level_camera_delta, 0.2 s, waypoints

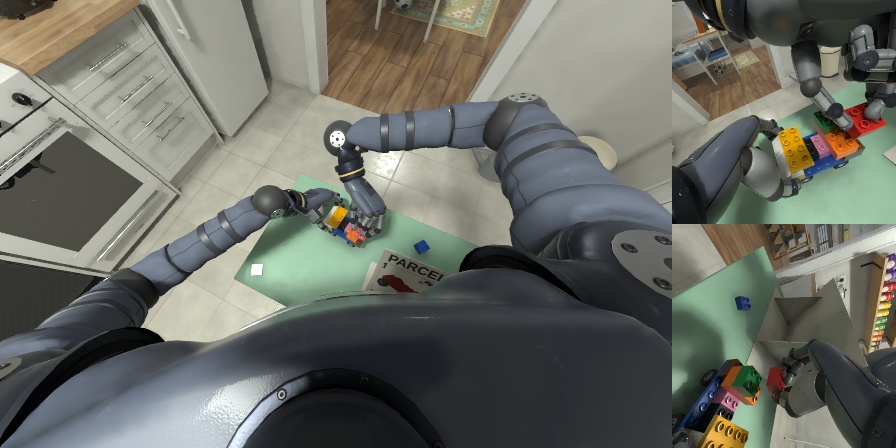R 64 529 206, -21 83 -51, 84 -11 -53, 17, tips 16 31 123, 23 70 127, 6 56 121, -10 43 56, -22 42 51. L -12 599 270, 32 93 -20, -53 0 -85, 58, tips 15 -11 124, 24 -84 125, 6 -84 125, -10 -42 56, -22 -42 51. Base. Head -13 67. Camera 655, 0 92 38, 100 0 0

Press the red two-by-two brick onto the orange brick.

R501506500499500500485t506532485i497468487m500502501r500500500l501499500 L500500500500500500485t501479497i499510499m500510498r500500500l501500500 B500500500
